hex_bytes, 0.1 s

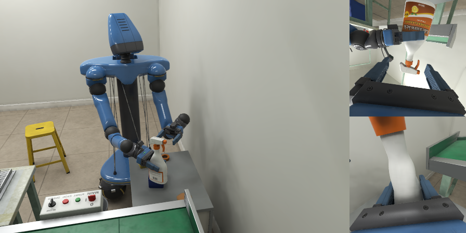R -74 845 1123, 85 23 -47, -48 0 -88, 60. L -46 759 1243, -47 13 -87, 88 -2 -48, 94. Camera 1037, 0 44 90, 100 0 0

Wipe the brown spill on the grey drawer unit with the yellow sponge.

74F87A80F7AC7E98067848DA73E7E7894894842014
